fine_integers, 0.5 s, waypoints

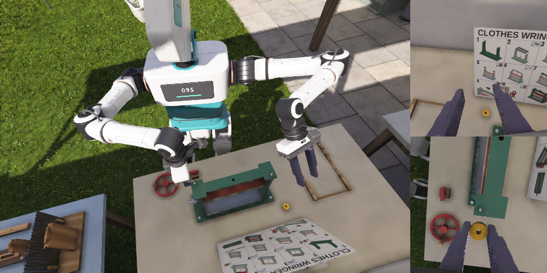R 461 -16 337, 0 -1 -100, 98 22 0, 29. L 481 401 347, 54 31 -79, 50 -87 0, 49. Base. Camera 726 113 1017, -54 -7 -84, 1 100 -9
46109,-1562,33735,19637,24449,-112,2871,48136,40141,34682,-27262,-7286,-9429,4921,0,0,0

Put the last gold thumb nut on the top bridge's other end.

46063,-1427,29630,19496,24626,-11,44,48161,40137,34664,-27263,-7283,-9423,4921,-4,4,1
